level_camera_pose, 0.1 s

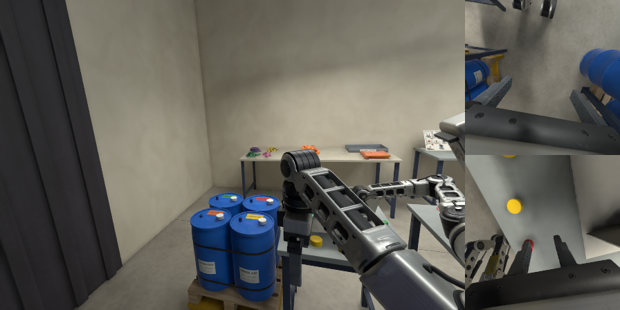R 562 630 911, 0 100 0, 41 0 91, 42. L 123 326 398, 0 100 0, -42 0 -91, 110. Base. Camera 712, -2 21 98, 100 8 0
R640658478500600500541500591042 L531582350500600500458500409110 B500500500

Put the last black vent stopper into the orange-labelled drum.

L530582350500600500458500409110 B464500498
